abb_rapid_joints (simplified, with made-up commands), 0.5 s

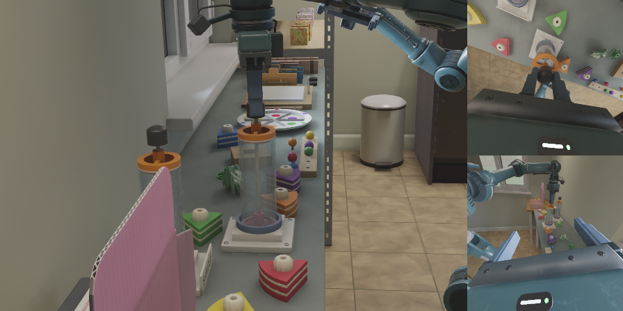R joints 42 32 -9 92 -58 87 -68, 468 -146 305, -7 99 -7, 95 9 30, 110. L joints 125 60 -119 85 -73 94 46, 481 397 232, -1 0 -100, 41 -91 0, 28. Torso joints 329. Camera 116 1322 483, 38 -87 -32, -92 -39 -4
T_ROB_R: MoveAbsJ [42.4,31.9,-9.2,92.4,-58.4,86.7,-67.8], v10, fine, tool0;
T_ROB_R: g_MoveTo 110.0;
T_ROB_L: MoveAbsJ [124.8,59.6,-118.6,84.7,-73.4,94.1,45.7], v10, fine, tool0;
T_ROB_L: g_MoveTo 28.4;
Set_torso [329.4];

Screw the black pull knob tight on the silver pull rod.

T_ROB_R: MoveAbsJ [42.6,31.9,-9.2,92.4,-58.4,86.7,-67.7], v10, fine, tool0;
T_ROB_L: MoveAbsJ [121.5,60.5,-113.8,84.6,-74.9,95.7,-19.3], v40, fine, tool0;
T_ROB_L: g_MoveTo 22.5;
Set_torso [328.3];
